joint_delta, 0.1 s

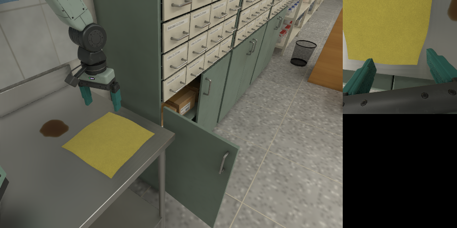R joints 42 44 -4 112 7 24 -26, 314 -345 972, 0 0 -100, 43 90 0, 94. Camera -292 -459 1407, 76 -14 -63, -17 -99 2

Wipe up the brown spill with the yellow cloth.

R535522497540534439524500
